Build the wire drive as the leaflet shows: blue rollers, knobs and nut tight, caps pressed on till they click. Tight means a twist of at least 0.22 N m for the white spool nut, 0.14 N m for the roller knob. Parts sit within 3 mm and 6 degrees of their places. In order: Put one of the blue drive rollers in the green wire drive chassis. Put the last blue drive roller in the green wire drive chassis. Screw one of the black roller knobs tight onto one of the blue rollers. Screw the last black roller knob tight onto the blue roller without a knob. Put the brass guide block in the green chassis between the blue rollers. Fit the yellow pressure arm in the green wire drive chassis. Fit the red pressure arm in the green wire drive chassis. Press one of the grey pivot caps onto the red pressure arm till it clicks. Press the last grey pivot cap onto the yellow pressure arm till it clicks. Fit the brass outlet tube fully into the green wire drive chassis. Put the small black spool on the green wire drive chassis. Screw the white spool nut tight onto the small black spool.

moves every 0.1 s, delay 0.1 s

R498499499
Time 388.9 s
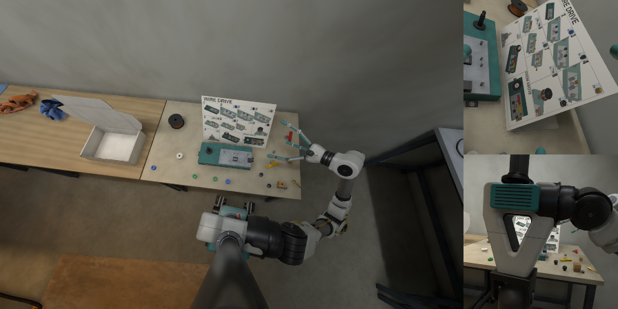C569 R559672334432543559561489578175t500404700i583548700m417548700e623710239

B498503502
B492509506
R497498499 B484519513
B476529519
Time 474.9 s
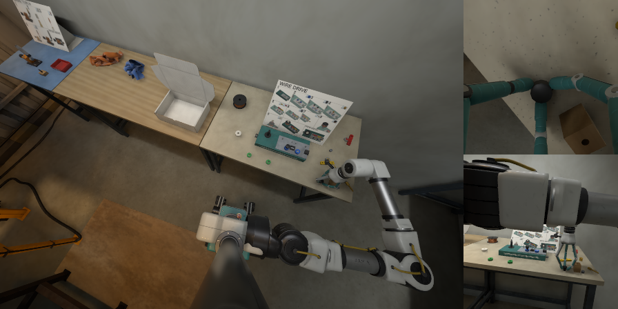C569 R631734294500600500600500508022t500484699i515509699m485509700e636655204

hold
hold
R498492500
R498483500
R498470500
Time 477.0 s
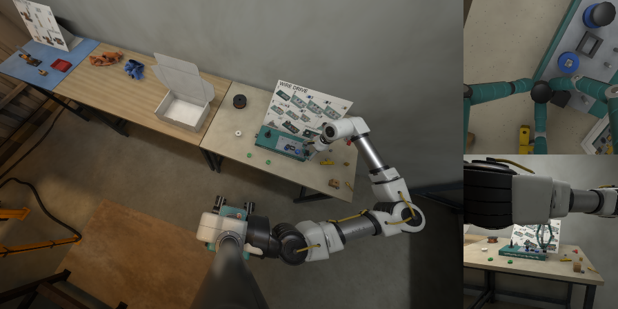C569 R605713331500600500539500592020t500484699i514509699m485508699e636644246

R483502520500482500500
R488502513501488500500
R492502507
R496502503501497500500
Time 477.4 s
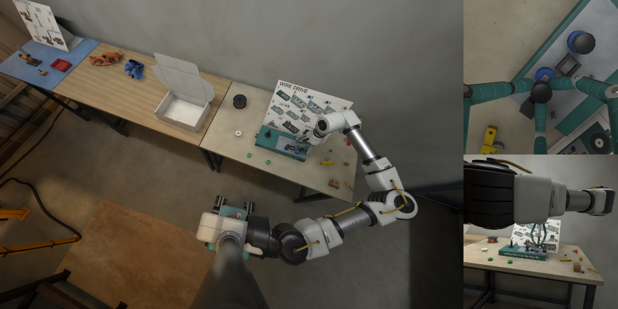C569 R600714338500600500518500598020t500484699i514509699m485508699e633643255

hold
hold
R498500499
hold
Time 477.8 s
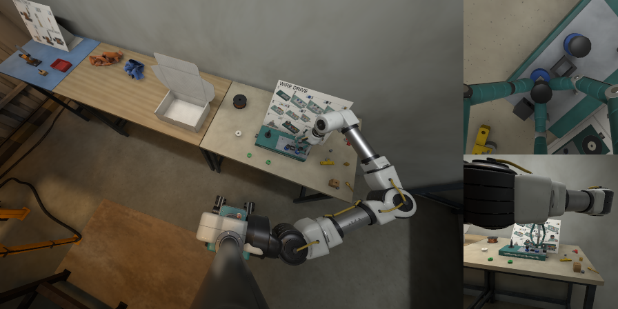C569 R600714339500600501515499599020t500484699i514509699m485508699e633643255

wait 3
R498501498
R498503498
R498505498
R498507498
R498507498
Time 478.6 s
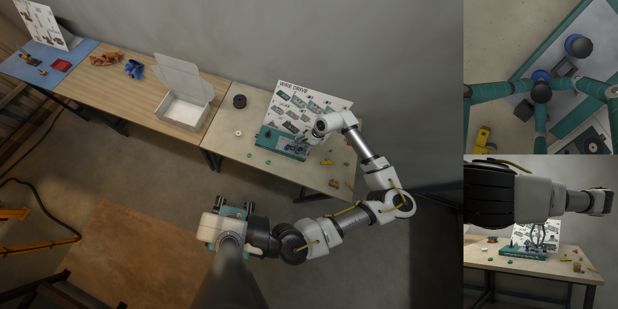C569 R600715338500600501516499599020t500484699i514509699m485508699e633644255

R498507498
R498507499
R498507499
hold
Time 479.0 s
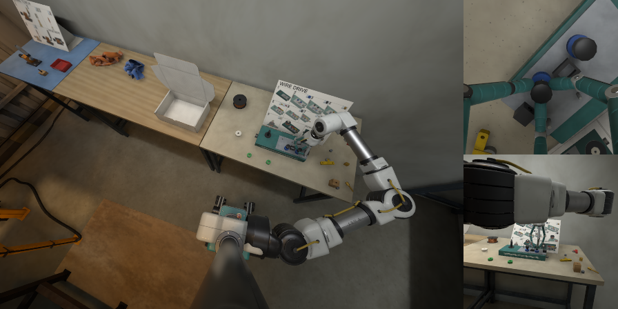C569 R600718338500600501516499599020t500484699i514509699m485508699e633644255

hold
hold
R498501499500523500500i480488492m523487490e500499500
R498501499500546500500
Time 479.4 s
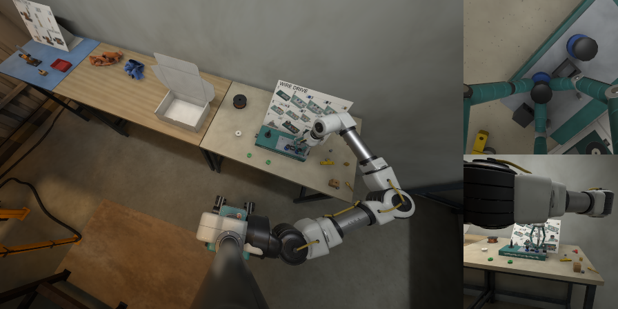C569 R600718338500600501516499599020t500485699i514509699m485508699e633645255

R497501499500566500500
R497501500500575500500i478488491m523486490
R497501500500579500500e499500503
R498501500500580500500
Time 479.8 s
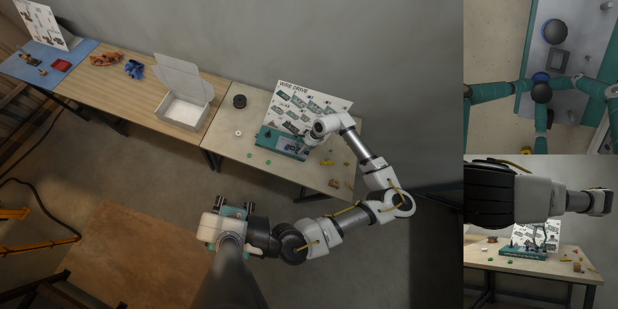C569 R600719339501600501572499569020t500485699i515509699m486509699e633644255

R498501500500580500500
R498501500500580500500
R498501500501580500500
R499501500501580500500e500502501
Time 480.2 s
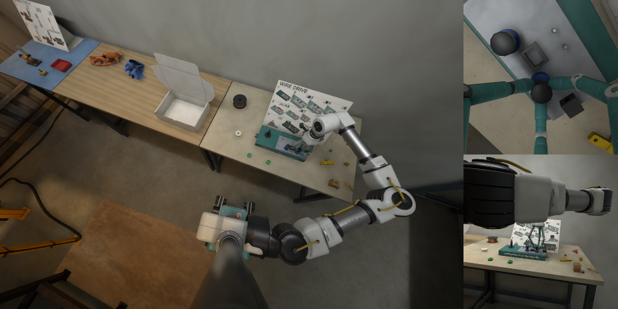C569 R600719339501600500600499492020t500485699i515508699m486509699e633643256

R499501500501580500500
R499501500500580500500
R500501500500580500500e500502501
R500501500500580500500i477490491
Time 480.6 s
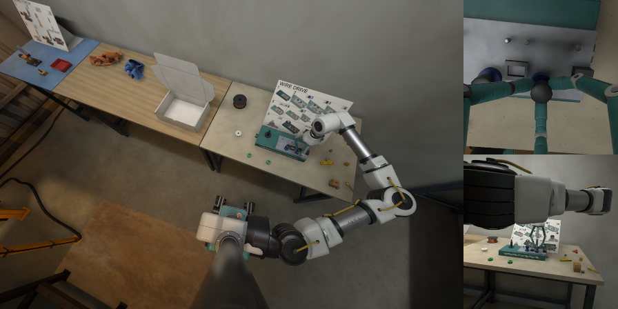C569 R600718339501600500561499420020t500484699i515508699m486509699e633643256

R500501499500580500500
R500501499501580500500e501501498
R500501499501580500500
R500501498500580500500
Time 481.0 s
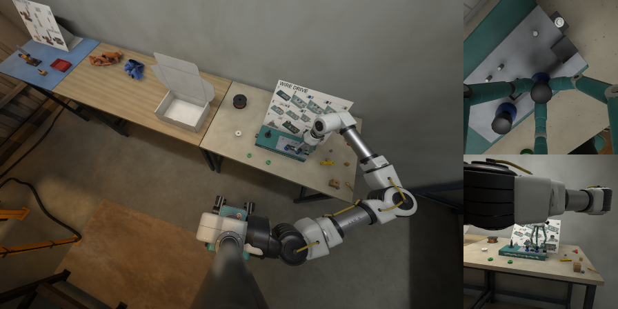C569 R600718339500600499481499402020t500484699i514509699m485508699e633642256

R500501498500580500500
R499501498500580500500e501501498
R499501498500580500500
R499501498500580500500
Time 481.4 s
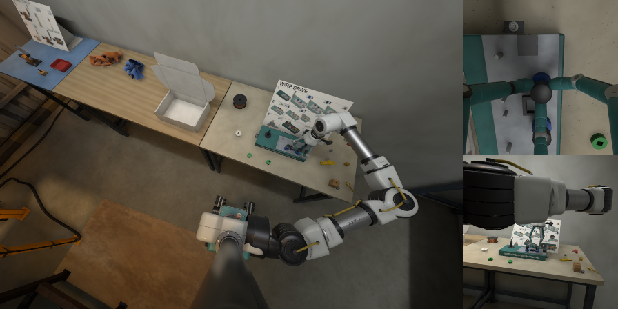C569 R600718338500600500414500449020t500484699i514509699m485508699e633642255

R499501498500580500500
R498501498500580500500e501500499
R498501497500580500500
R498501498500576500500
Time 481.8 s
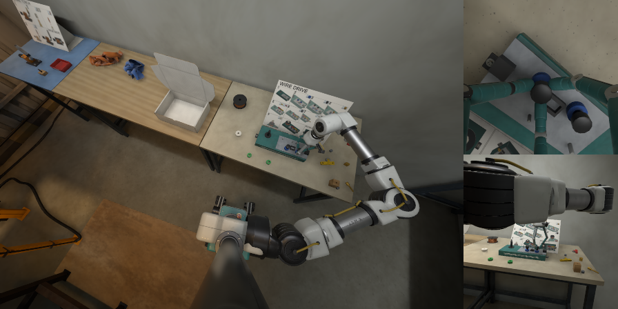C569 R600718338500600501405499530020t500484699i514509699m485508699e633641255

R498501498500557500500
hold
hold
hold
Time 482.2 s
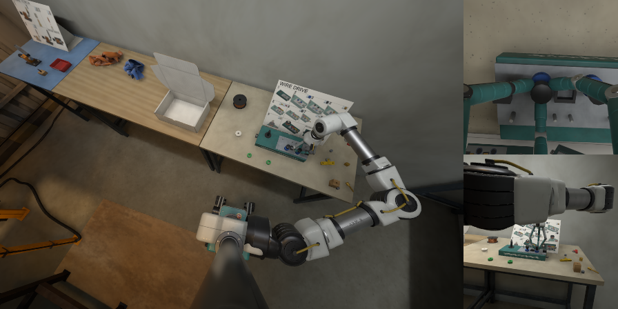C569 R600718338500600501437499577020t500485699i514509699m485508699e633640254

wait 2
Rt499511497i483491494m518489493
Rt500504499i494497498m506496498
Rt500499500i501500500m499500500
R498501499499495500500t500499500i501501500m499501500
R499501499499475500500t500498500i501501500m499501500
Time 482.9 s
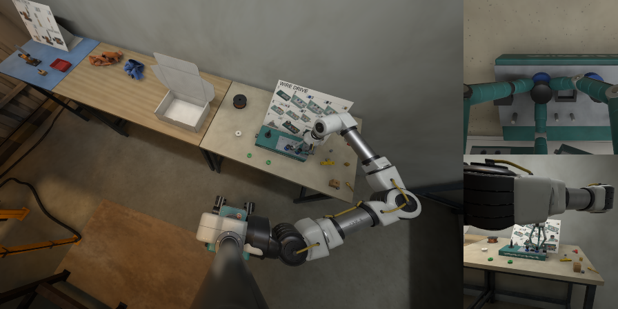C569 R600718338500600501439499579023t500484699i515510699m484509699e633640254

R499501499499451500500t500498500i502501500m499501500e500503501
R499500500500433500500t500494500i505502500m496502500
R499499500500423500500t500494500m496502500
R498499500500420500500
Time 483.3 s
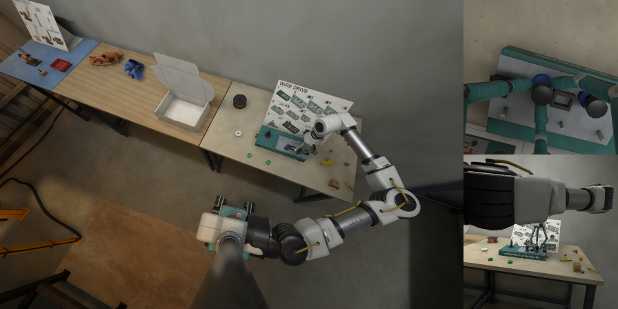C569 R600719338500600500414500550030t500480699i518511699m481511700e633641255

R498500500500418500500t500498501
R498500500500418500500e500504502
R498500500500418500500i501500500
R498500500500418500500
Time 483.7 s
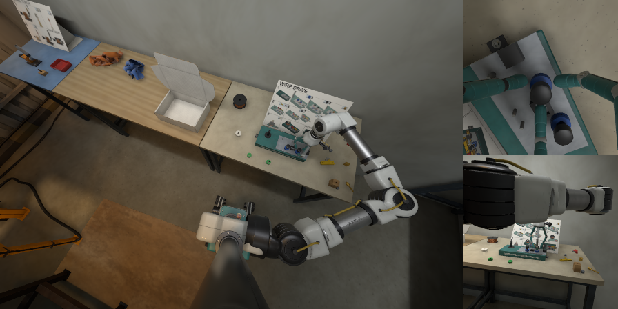C569 R600719338500600499405499468037t500475700i521512699m478512700e633642255

R498500500500418500500
R498500500500418500500e500505502
R497499499500418500500
R497499499500418500500
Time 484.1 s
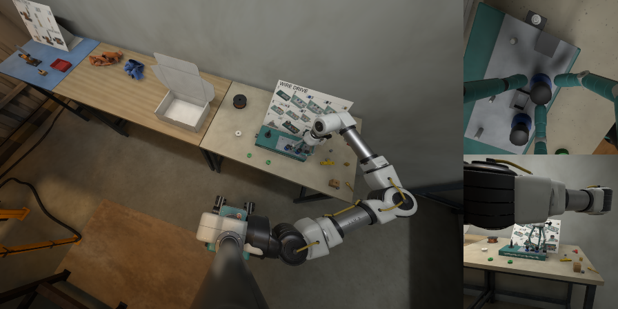C569 R600719338500600499463499407037t500475700i522512699m478512700e633642256

R497499499500418500500e500503501
R498500499500418500500
R498500499500418500500
R497500499500418500500
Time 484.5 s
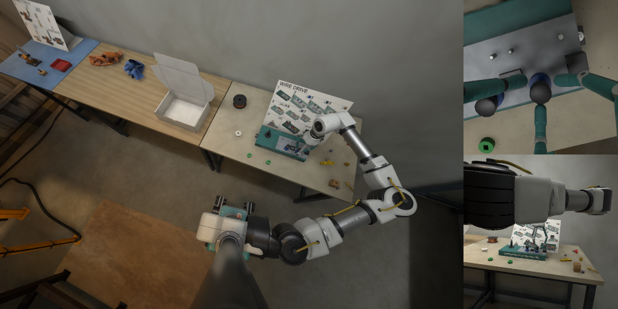C569 R600719338501600499547499412037t500475700i522512699m478512700e633642256

R498500498500418500500e501505499
R498500498500418500500
R499499498500418500500
R498500499500418500500
